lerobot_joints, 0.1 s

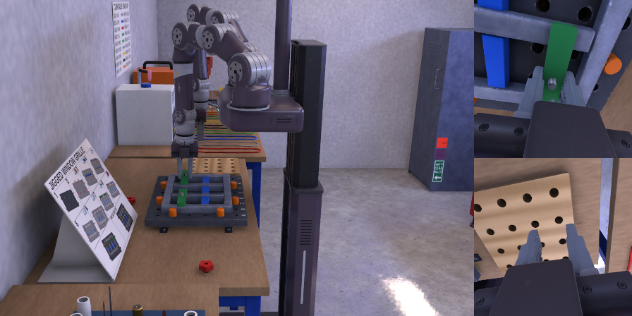R joints 53 44 25 117 0 -7 -54, 224 -411 127, 0 0 -100, 0 -100 0, 35. L joints -50 59 18 105 11 -3 129, 270 -59 75, 1 0 -100, 100 1 1, 26. Torso joints 884. Base. Camera 161 1751 692, -4 -96 -29, -100 4 2
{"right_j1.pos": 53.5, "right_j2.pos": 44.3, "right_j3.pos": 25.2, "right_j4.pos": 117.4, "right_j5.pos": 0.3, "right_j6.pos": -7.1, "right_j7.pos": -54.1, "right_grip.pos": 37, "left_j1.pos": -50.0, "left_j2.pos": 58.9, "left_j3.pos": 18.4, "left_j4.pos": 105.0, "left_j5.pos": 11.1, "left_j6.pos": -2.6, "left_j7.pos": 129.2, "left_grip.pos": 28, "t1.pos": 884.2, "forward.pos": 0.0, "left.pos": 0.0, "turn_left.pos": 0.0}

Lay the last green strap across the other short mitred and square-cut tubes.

{"right_j1.pos": 53.5, "right_j2.pos": 44.3, "right_j3.pos": 25.2, "right_j4.pos": 117.4, "right_j5.pos": 0.4, "right_j6.pos": -7.0, "right_j7.pos": -54.1, "right_grip.pos": 37, "left_j1.pos": -50.0, "left_j2.pos": 59.2, "left_j3.pos": 18.7, "left_j4.pos": 104.4, "left_j5.pos": 10.9, "left_j6.pos": -2.6, "left_j7.pos": 129.5, "left_grip.pos": 0, "t1.pos": 884.3, "forward.pos": -0.1, "left.pos": 0.0, "turn_left.pos": 0.0}
